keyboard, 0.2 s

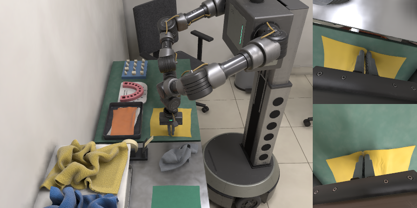R 28 1082 1300, 0 100 0, 100 0 -2, 2. L 24 1082 1106, 0 100 0, -100 0 3, 5. Base. Camera 1096, -3 63 78, 100 5 0

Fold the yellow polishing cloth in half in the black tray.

R> d1 r4 z10 L> z2
